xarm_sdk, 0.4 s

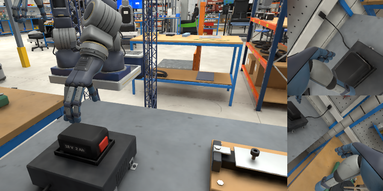R 538 34 363, 0 0 -100, 100 0 0, 81, tips 13 -10 103, 18 89 104, 3 90 105, -11 90 102. L 769 366 178, 1 0 -100, -100 0 -1, 81, tips 12 10 103, 18 -89 104, 3 -90 105, -11 -90 102. Camera 1100 637 386, -86 -31 -41, -33 95 -2
right.set_servo_cartesian([537.7, 33.9, 362.8, -179.8, 0.0, 90.1])
right.set_gripper_position(850)
right.move_thumb(12.5, -10.3, 103.3)
right.move_index(17.8, 89.0, 104.3)
right.move_middle(3.3, 89.6, 105.3)
right.move_ring(-10.6, 89.9, 102.2)
left.set_servo_cartesian([769.3, 366.1, 177.9, -179.6, -0.2, -90.1])
left.set_gripper_position(850)
left.move_thumb(12.4, 10.4, 102.9)
left.move_index(17.6, -89.2, 104.2)
left.move_middle(3.2, -90.0, 105.3)
left.move_ring(-10.8, -90.1, 101.8)

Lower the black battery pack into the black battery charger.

right.set_servo_cartesian([537.7, 33.9, 362.8, -179.9, 0.0, 90.1])
left.set_servo_cartesian([715.5, 365.8, 210.5, -179.7, -0.3, -90.2])
left.move_thumb(12.3, 10.4, 102.8)
left.move_index(17.5, -89.9, 104.1)
left.move_middle(3.3, -91.0, 105.1)
left.move_ring(-10.7, -90.0, 101.9)
